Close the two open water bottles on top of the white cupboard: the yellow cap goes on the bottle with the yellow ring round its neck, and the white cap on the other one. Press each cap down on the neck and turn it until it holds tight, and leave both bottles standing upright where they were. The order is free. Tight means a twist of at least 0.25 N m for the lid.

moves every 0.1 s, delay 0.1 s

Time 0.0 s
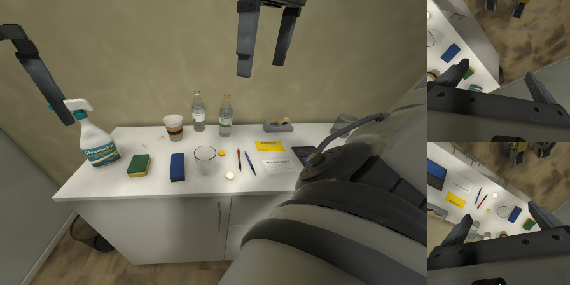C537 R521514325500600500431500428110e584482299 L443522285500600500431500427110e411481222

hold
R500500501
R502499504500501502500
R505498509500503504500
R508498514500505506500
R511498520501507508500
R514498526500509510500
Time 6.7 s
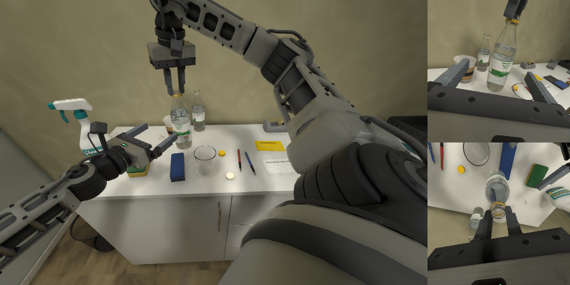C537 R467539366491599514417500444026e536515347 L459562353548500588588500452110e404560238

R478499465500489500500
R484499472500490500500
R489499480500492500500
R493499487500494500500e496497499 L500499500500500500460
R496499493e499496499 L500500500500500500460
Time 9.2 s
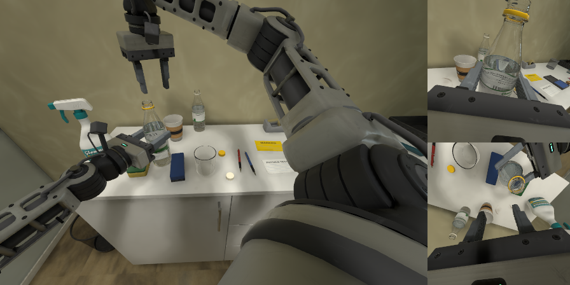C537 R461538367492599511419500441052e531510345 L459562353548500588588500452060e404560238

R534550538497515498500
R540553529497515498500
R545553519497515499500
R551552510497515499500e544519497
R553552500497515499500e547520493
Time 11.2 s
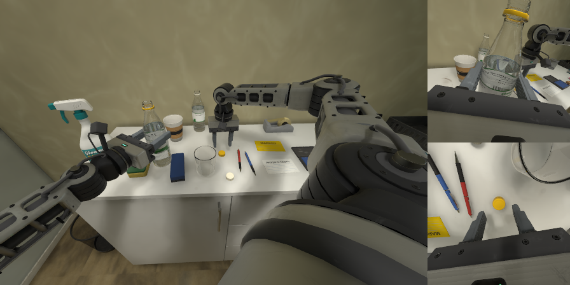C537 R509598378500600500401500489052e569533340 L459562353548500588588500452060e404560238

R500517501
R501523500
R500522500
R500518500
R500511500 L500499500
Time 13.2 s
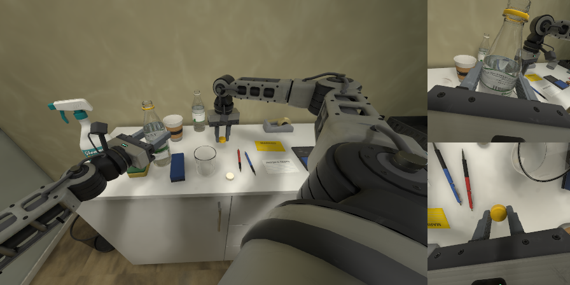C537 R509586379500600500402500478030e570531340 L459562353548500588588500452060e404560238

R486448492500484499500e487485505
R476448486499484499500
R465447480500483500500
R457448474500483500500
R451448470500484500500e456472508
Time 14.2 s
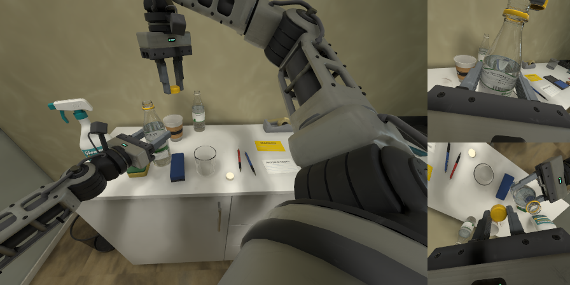C537 R467529355501600500434500425030e531498341 L459562353548500588588500452060e404560239

R473494484500491501500
R483508490500494500500
R491512495
R497510498
R500505500500500501500
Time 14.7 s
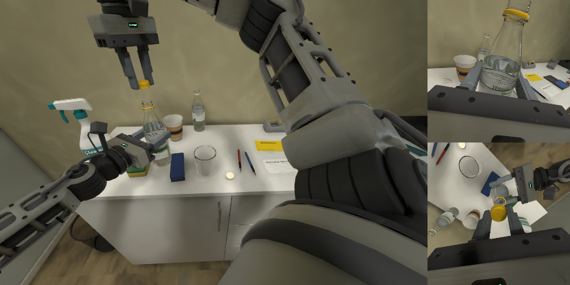C537 R456529348501600500444500417030e524497339 L459562353548500588588500452060e404560238

hold
hold
hold
R500503500
R500507500
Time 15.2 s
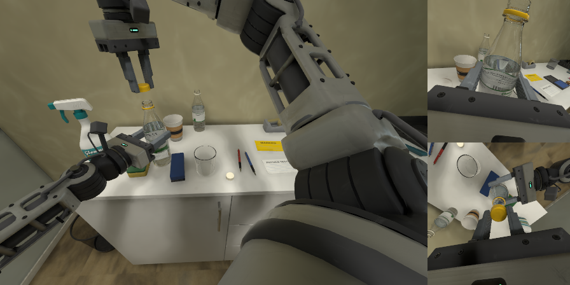C537 R456530348500600500444500417030e524498340 L459562353548500588588500452060e404560239

R500512500
R500515499
R500513499
R500511500
R500508500
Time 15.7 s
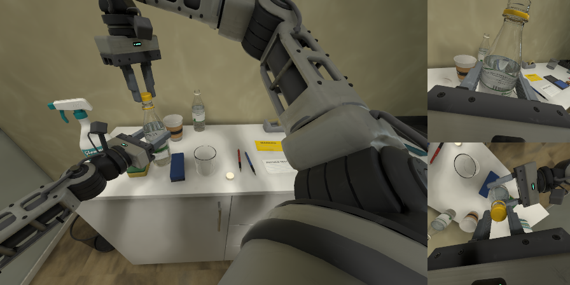C537 R456536348500600500444500417030e525501341 L459562353548500588588500452060e404560238

R500506500
R500505500
R500503500
R500502500
hold
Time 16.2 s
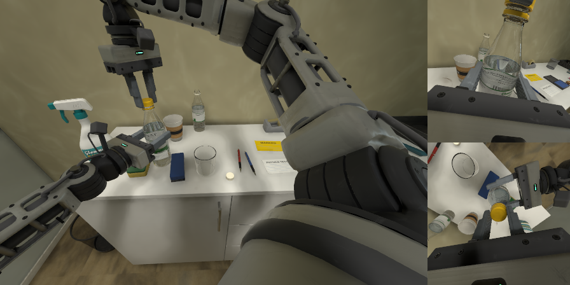C537 R456539348500600500444500417030e526502342 L459562353548500588588500452060e404560238

hold
R500502500500501500500
R500503500500504500500
R501503500500514500500
R501503500500525500500e502495498
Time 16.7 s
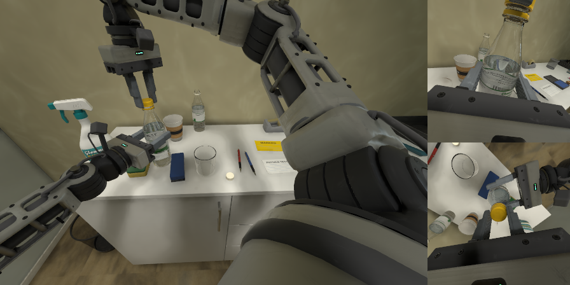C537 R456539348500600500440500420030e526502342 L459562353548500588588500452060e404560238

R501503500500535500500
R500503500500543499500
R500503500500547499500
R501503500500549500500
R501503499500549500500e503493497
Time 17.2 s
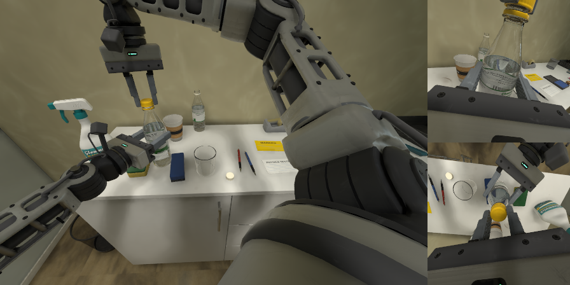C537 R456539349500600500404500473030e526499341 L459562353548500588588500452060e404560238

R501503500500548500500
R500503499500548499500
R501504499500549499500
R501504499500549500500e501492496
R501503499500548500500e501491495
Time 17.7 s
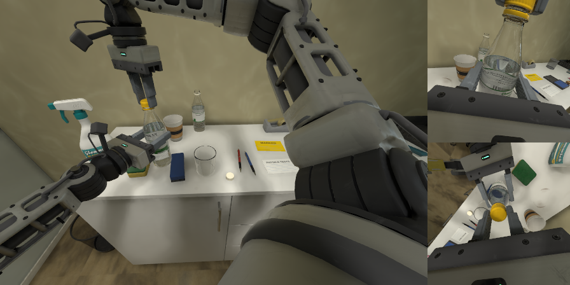C537 R456539348499600500426500568030e528495338 L459562353548500588588500452060e404560238

R500503499500548499500
R500504499500549499500
R501504499500549499500
R501503499500548500500e500491494
R500503499500548499500
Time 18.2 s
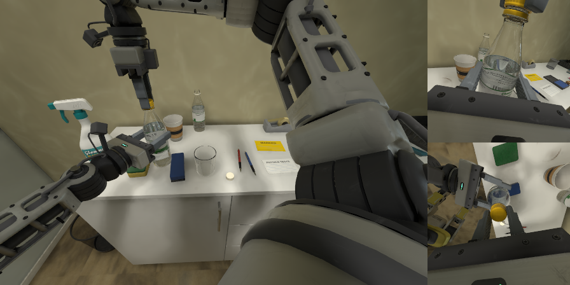C537 R456539348499600500500500600030e528492337 L459562353548500588588500452060e404560238

R500503499500549499500
R500504499500549499500
R501504499500548500500e500499500
R500503499500548500500e500500501
R500504499500548499500e498502502
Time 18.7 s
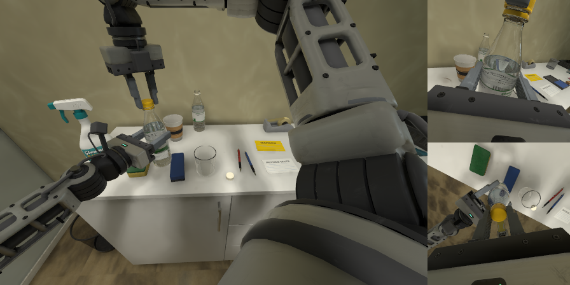C537 R456539348499600500579501561030e528488334 L459562353548500588588500452060e404560238

R500503499500548499500
R500504500500547499500e499502501
R500503500500543500500e499502501
R500504500499538500500
R500503499500532499500e499502501
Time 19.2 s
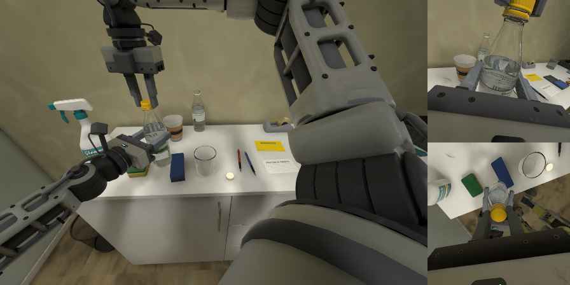C537 R456540348499600500598501479030e527489334 L459562353548500588588500452060e404561238

R500503499500527499500
R500504500500525500500
R500503500500524500500
R500503500500520500500
R500503500500516500500
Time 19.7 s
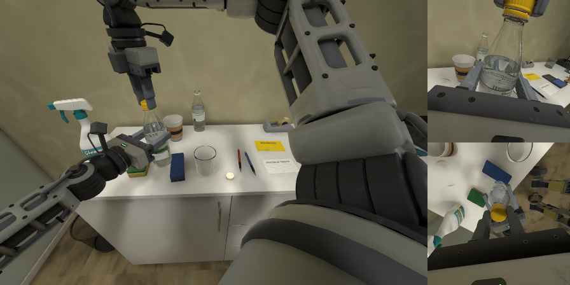C537 R456540348500600500575501433031e527488334 L459562353550500587587500450060e404561238

R500503500500511500500
hold
R500503500499505500500
hold
hold
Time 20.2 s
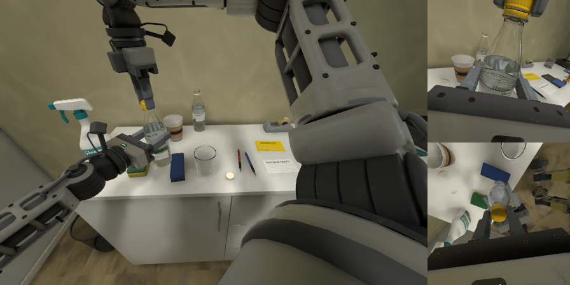C537 R456540348500600500568500427031e527488334 L459562353550500586586500450060e404561238

hold
R500503500500504499516
hold
hold
hold
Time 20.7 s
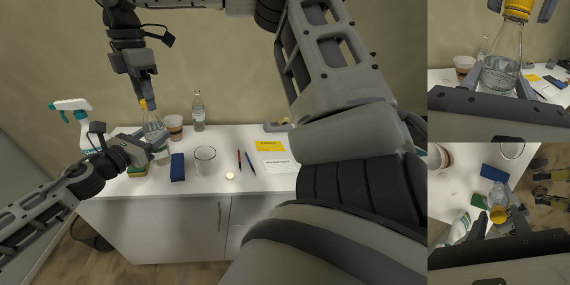C537 R456541348501600500566500425047e526488334 L459562353548500588588500452060e404560239

R500499499499502502500
R500498499496504505500
R499496499493506509500
R499495499490509514500
R499495499490509513500
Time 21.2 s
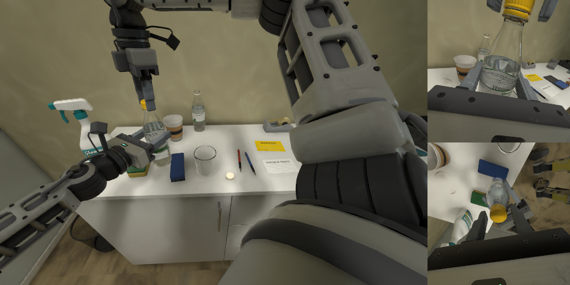C537 R456540348493600495562500421047e530489335 L459562353548500588588500452060e404560239

R500497500493506509500
R499498499496503505460
R499499499499501502460
R500500499500500500469
hold
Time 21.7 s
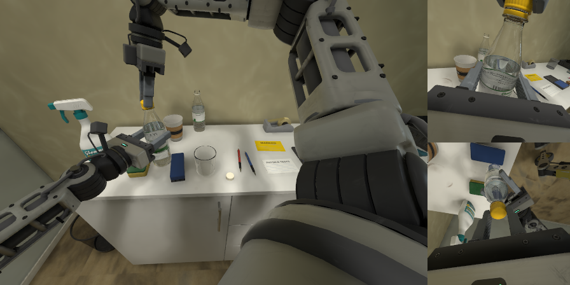C537 R455538348477596485553500415031e538493337 L459562353548500588588500452060e404560238

R500500500
hold
L500499500500500500526
hold
hold
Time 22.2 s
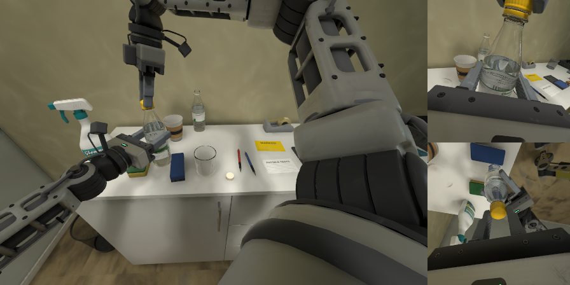C537 R455539348477596485553500416031e537493337 L459562353548500588588500452081e404560239

hold
R501498502500501501500 L500501500500500500524
R503498505500503501500
R507498513500506500500
R513498522500509500500
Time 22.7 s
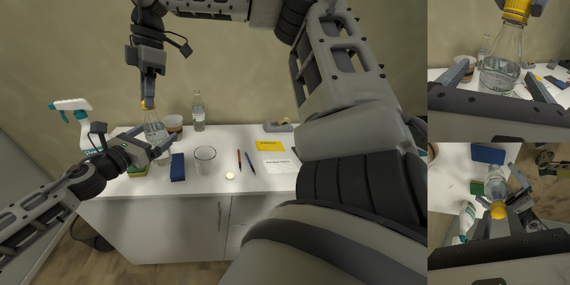C537 R456539349476596486552500414031e538493338 L459562353548500588588500452110e404560239

R521498533500512500500e515512506
R529499544500515500500e518515506
R535499550500517500500e519514505
R539498551501518500500e519515505
R541498549501518500500
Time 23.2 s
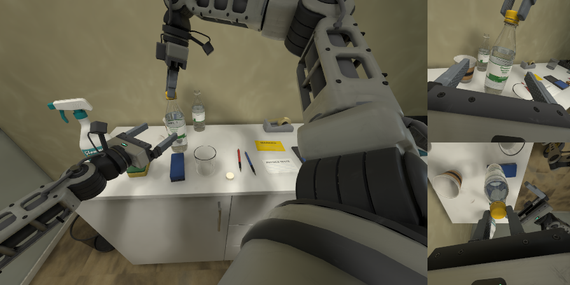C537 R469539368473596491529499404031e547499340 L459562353548500588588500452110e404560238

R541499547500518500500
R540499545500518500500
R540499543501518499500
R540498543501518499500
R539498543500518500500
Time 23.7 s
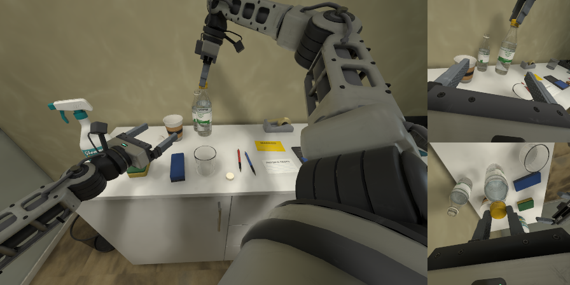C537 R494539396473596502491500400031e553505341 L459562353548500588588500452110e404560238

R536502541500517500500
R532508536501516500500
R525516528501513500500
R518526520501509499500
R510530512501505499500
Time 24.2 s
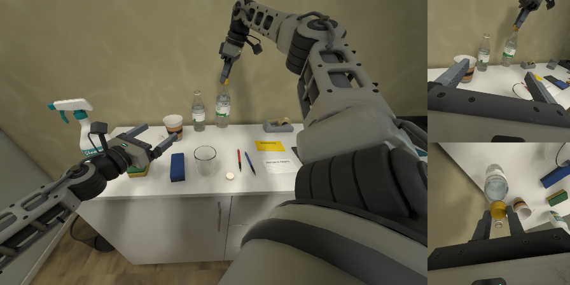C537 R512545415474596510463500407031e549510344 L459562353548500588588500452110e404560239

R504529505500502500500
R500522501 L500499499
R499514500
R500507499
R500504499
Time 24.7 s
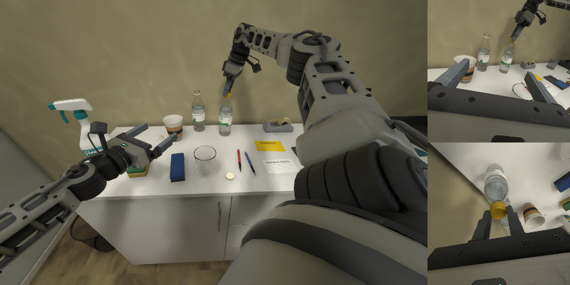C537 R514558418475596511460500408031e552514344 L459562353548500588588500452110e404560238

R500502499
hold
hold
hold
R500502500500500500522
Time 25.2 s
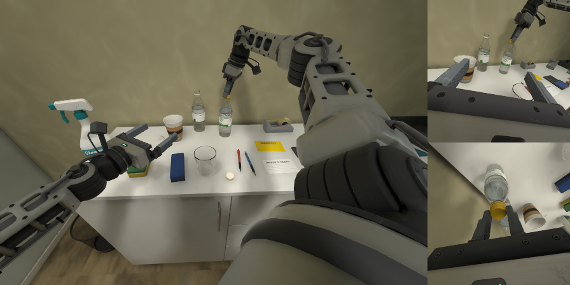C537 R514558418475596511460500408031e553514345 L459562353548500588588500452110e404560239

hold
hold
hold
R500499500
R500497500
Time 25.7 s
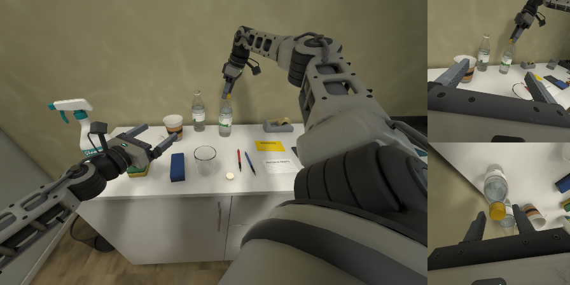C537 R514559418475596511460500408053e553515344 L459562353548500588588500452110e404560239

R500490500
R500482500
R501476497499497498500
R502474493498492496500
R502477488498485492500
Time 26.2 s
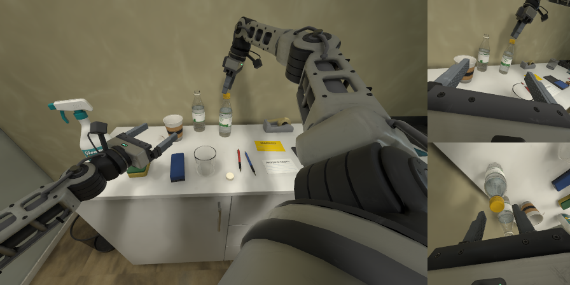C537 R515550417476597509463500407053e548511344 L459562353548500588588500452110e404560239

R502484483498477488500
R499492483498469484500
R494497487500462480500
R485500494504458477500
R477500502507456477500
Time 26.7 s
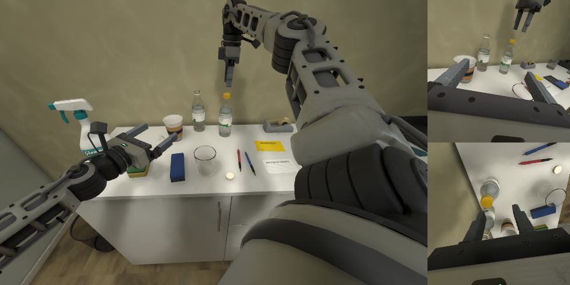C537 R514544410499600501511501401053e540507344 L459562353548500588588500452110e404560239

R469500509511456478500
R462499516515456481500
R459498521517456484500e493503500
R459498524518458488500
R463499525518463492500
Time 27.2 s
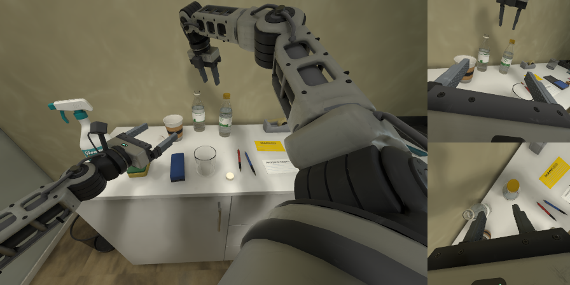C537 R496544416525590536582500443053e530504344 L459562353548500588588500452110e404560239

R470498522516469496500
R478499516512477498500
R486499510508486500500
R493500506504493501500
hold
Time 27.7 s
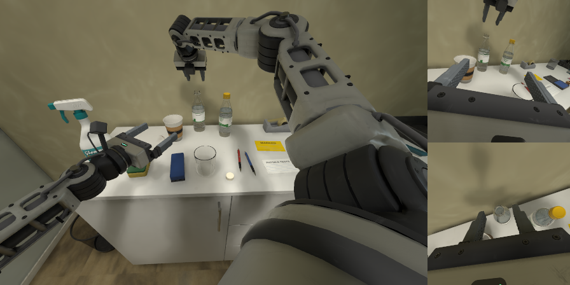C537 R481543426507575566600499491053e533506344 L459562353548500588588500452110e404560239

hold
R500500500
hold
hold
hold
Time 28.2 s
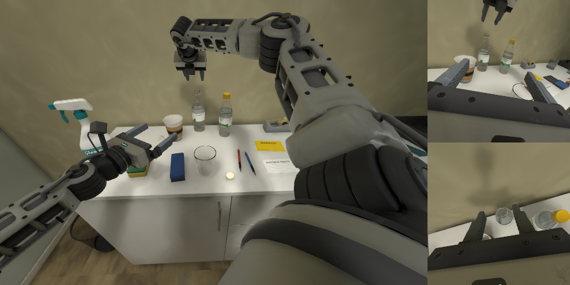C537 R481543427505574567600500493053e534506344 L459562353548500588588500452110e404560239

hold
hold
R501504505
R502509510
R502518512
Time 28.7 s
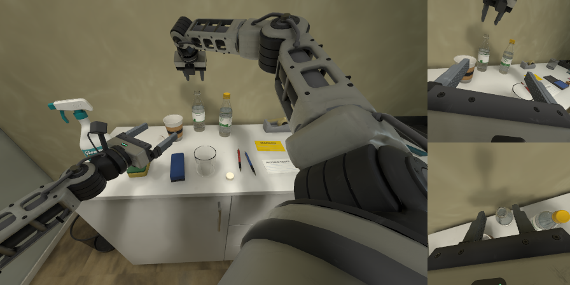C537 R481543428505574567600500493053e533507345 L459562353548500588588500452110e404560239

R501524511
R501526506
R500524502e504513503
R500517500e503511503
R500511500500500500460
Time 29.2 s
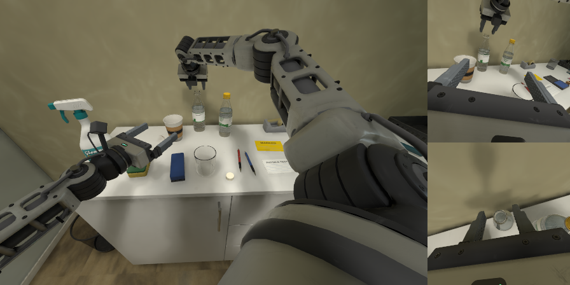C537 R482556432505574567600500493053e532513346 L459562353548500588588500452110e404560239

R500505500500499500460
R501501500500500500460
R501500500500500500500
hold
hold
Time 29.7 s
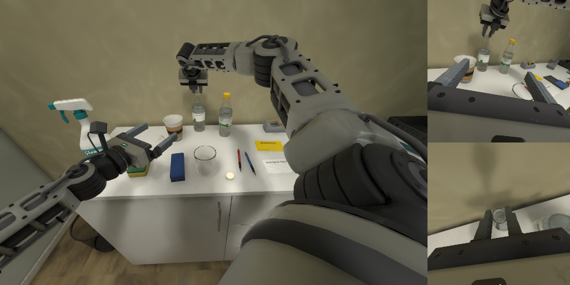C537 R482558432504574567600500494026e533514347 L459562353548500588588500452110e404560239

hold
R500498500
R500495500
R500485500
R499473498
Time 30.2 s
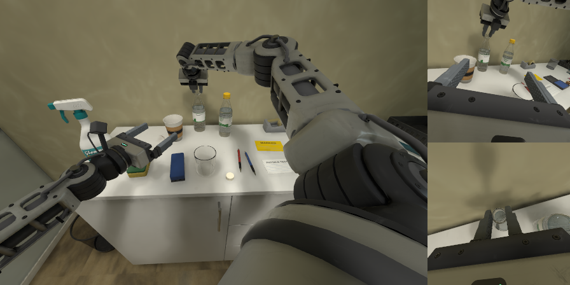C537 R482558432505575566600500493026e533514347 L459562353548500588588500452110e404560238

R500463493
R503461487501498500500
R506467476501496500500
R508477465501495500500
R507488454500493501500
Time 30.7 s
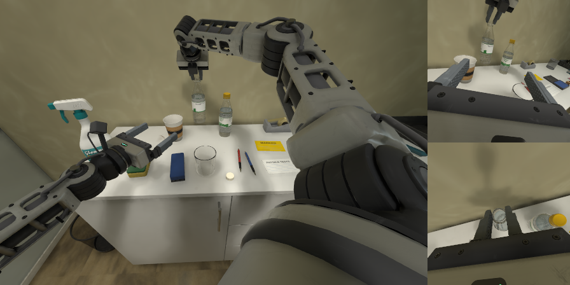C537 R483540424502574567600499498026e542507344 L459562353548500588588500452110e404560238

R504496447500492501500
R498499444500492500500e529501494
R493500444500492500500e519498494
R487500445500492500500
R481500446500492500500
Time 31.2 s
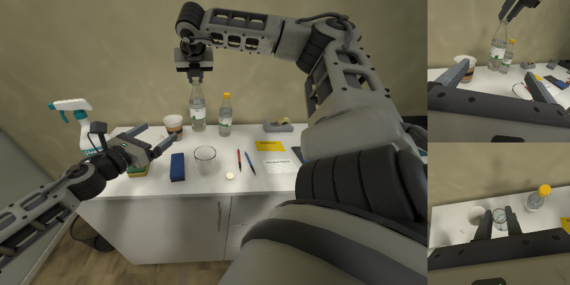C537 R483538398493574567599500511026e556507341 L459562353548500588588500452110e404560238

R474499446500492500500
R468499446500492500500e481485499
R466500448500492500500e476481498
R467500452500492500500e473483498
R472500458500492500500e476487498
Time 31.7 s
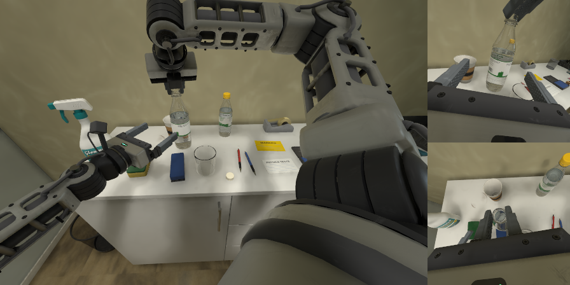C537 R468538369483574565597500526026e550501340 L459562353548500588588500452110e404560239

R477500464500492500500e480489497
R484499472500493500500e486492497
R489499480500494500500e491495498
R494499488500496500500e495497499
R497499494500498500500e497498499 L501500500500500500460
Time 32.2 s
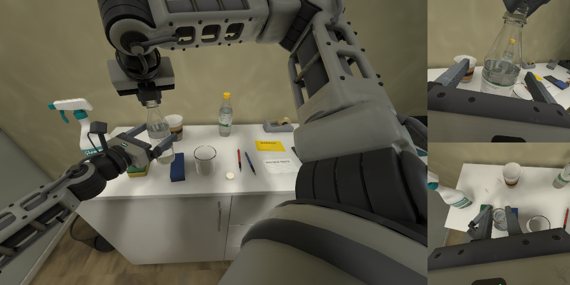C537 R457538351474574562592500539026e540496339 L459562353548500588588500452110e404560239

R499499497e499499499 L500500500500500500460
Re500499499 L500500500500500500461
hold
R500499500
hold
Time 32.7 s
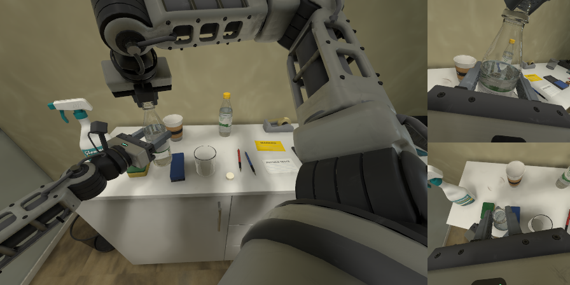C537 R456538349473574561591500541026e539495339 L459562353548500588588500452062e404560239

hold
hold
R501500500500500500527
hold
hold
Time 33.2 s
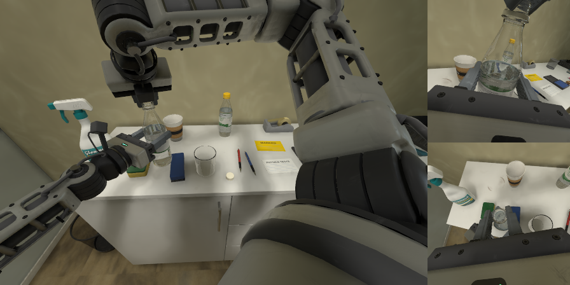C537 R456538350472574561591500541052e540496339 L459562353548500588588500452062e404560239

hold
R500497499
R500492499
R501484499
R502477499499498499500
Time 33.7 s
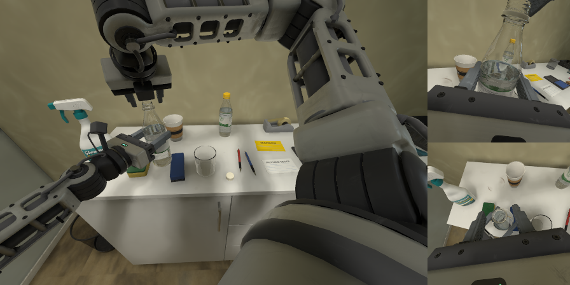C537 R456536349473574561591500541053e540495338 L459562353548500588588500452062e404560239

R507482495497494498500
R516497490495490497500
R525515485492484495500
R534530481489478492500
R541542481488474490500e548538503
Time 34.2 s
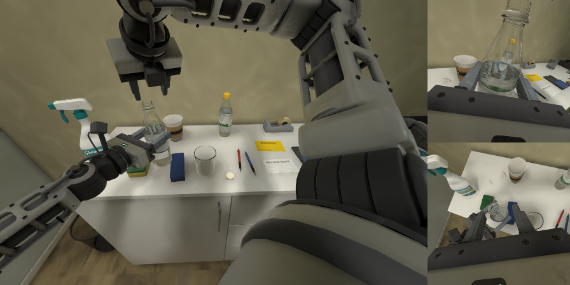C537 R465535344467582547581499558053e554502340 L459562353548500588588500452062e404560239

R546550484489472488500e550544499
R549553489490471487500e546547493
R550554495491471485500
R550554501493470484500
R550554507495470483500
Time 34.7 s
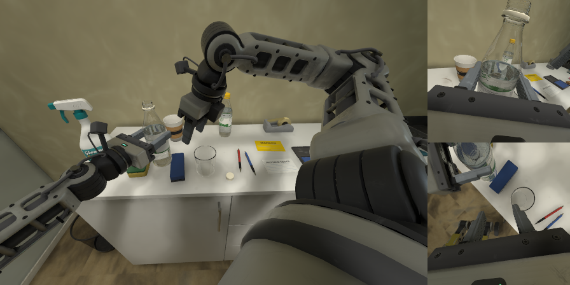C537 R491563338473595512539500592053e578527335 L459562353548500588588500452062e404560239

R547553513497472483500
R541551516498475485500
R532546515499480488500
R522539511501486492500
R513528507501492495500
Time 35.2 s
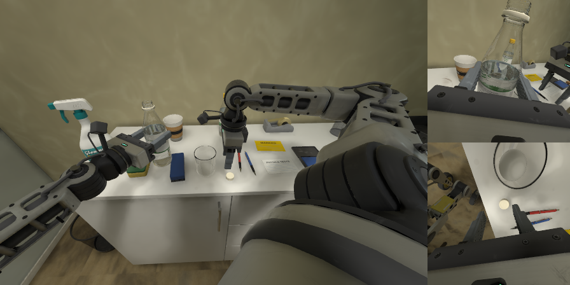C537 R513591344497600499494501600053e585535329 L459562353548500588588500452062e404560238

R505517503
R501508501
R500502500501500500500
hold
hold
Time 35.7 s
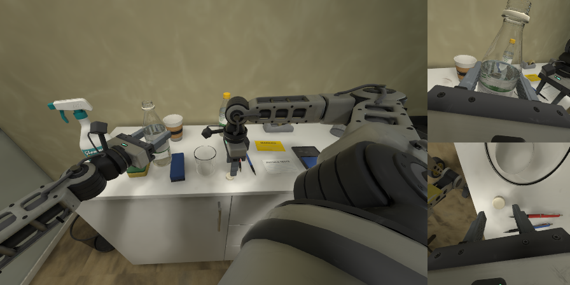C537 R515598346500600500489500599053e585535329 L459562353548500588588500452062e404560239

hold
R499504500
R499509501
R500516501
R500522500
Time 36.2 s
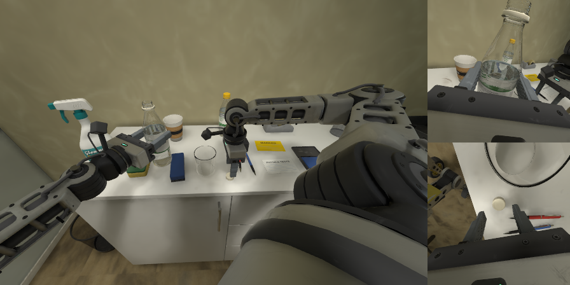C537 R515601346500600500489500599053e584535330 L459562353548500588588500452062e404560239

R500522500
R500518500
R500510500
R500504499500500500460
R500501500500500500460
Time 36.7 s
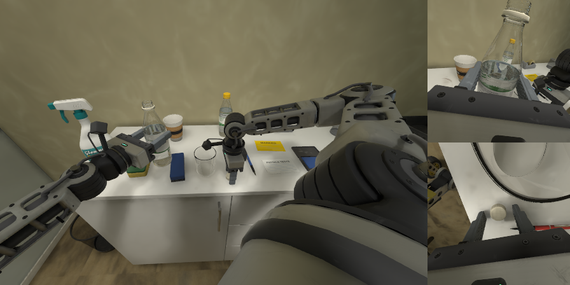C537 R515610346500600500489500599050e582534331 L459562353548500588588500452062e404560239

R500500500500500500465
hold
hold
hold
R500499500
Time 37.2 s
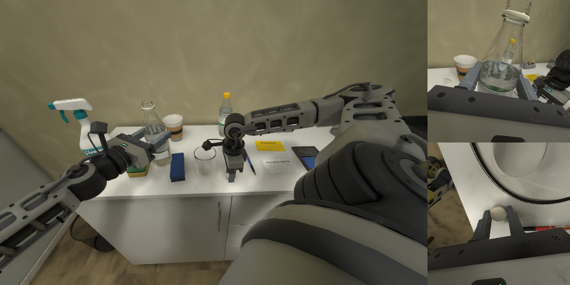C537 R515610346500600500489500599031e582534331 L459562353548500588588500452062e404560239

R500494500
R500487500500499500500
R500475499500496500500
R500464499500492500500
R500455500500484500500
